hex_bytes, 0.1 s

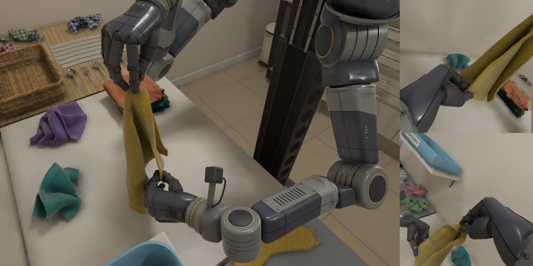R -118 264 381, -18 91 -37, -39 -42 -82, 0, tips 13 42 124, 22 50 126, 1 51 126, -12 47 122, -27 49 109. L -93 492 346, -23 38 89, 97 0 25, 0, tips 17 -40 125, 22 -51 126, 6 -52 126, -13 -47 121, -28 -49 109. Base. Camera 1415, 0 71 70, 100 0 0

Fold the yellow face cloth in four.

7E97F67F97ED8167E8FFF80080080080080080080080080080080080080080080080E80E7D68357A6802FFF800800800800800800800800800800800800800800800800800800
